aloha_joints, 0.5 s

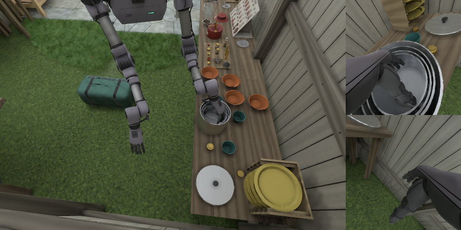R joints 25 -15 45 -27 -35 19, 606 -117 869, 1 0 -100, 100 0 1, 96, tips 15 -12 123, 26 105 124, 5 106 125, -16 106 122, -40 102 103. L joints 8 8 82 -6 -62 52, 517 356 913, 5 -25 -97, -70 -70 15, 92, tips 15 7 124, 25 -100 125, 5 -100 126, -16 -100 122, -39 -98 105. Torso joints 642. Base. Camera 1019 32 1867, -50 7 -86, 16 99 -2
[0.136, 0.140, 1.425, -0.099, -1.080, 0.907, 0.95, 0.015, 0.007, 0.124, 0.025, -0.100, 0.125, 0.005, -0.100, 0.126, -0.016, -0.100, 0.122, -0.039, -0.098, 0.105, 0.435, -0.263, 0.791, -0.465, -0.620, 0.331, 1.00, 0.015, -0.012, 0.123, 0.026, 0.105, 0.124, 0.005, 0.106, 0.125, -0.016, 0.106, 0.122, -0.040, 0.102, 0.103, 0.642, 0.000, 0.000, 0.000]

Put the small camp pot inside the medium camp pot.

[0.133, 0.151, 1.521, -0.083, -1.173, 0.896, 0.96, 0.015, 0.006, 0.125, 0.025, -0.100, 0.126, 0.005, -0.100, 0.126, -0.016, -0.100, 0.122, -0.039, -0.098, 0.106, 0.435, -0.263, 0.792, -0.465, -0.620, 0.331, 1.00, 0.015, -0.012, 0.123, 0.026, 0.105, 0.124, 0.005, 0.106, 0.125, -0.016, 0.106, 0.122, -0.040, 0.102, 0.103, 0.642, 0.000, 0.000, 0.000]
